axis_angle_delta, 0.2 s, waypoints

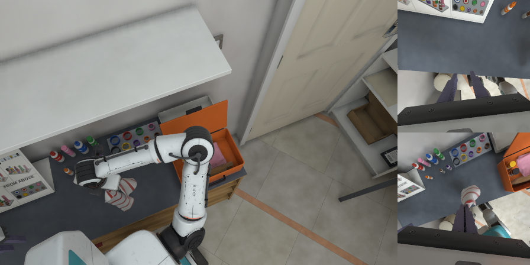R 358 -119 342, 14 5 -99, -74 -66 -14, 3. L 456 288 192, -4 -8 -100, -5 -100 8, 40. Base. Camera -14 -242 1281, 31 -26 -91, -65 -76 -1

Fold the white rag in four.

right position: 0.0 0.0 0.0; gripper: 0.4
left position: 0.0 0.0 0.0; rotation: -0.61 0.26 0.75 0.1
base: 0.0 0.0 0.0
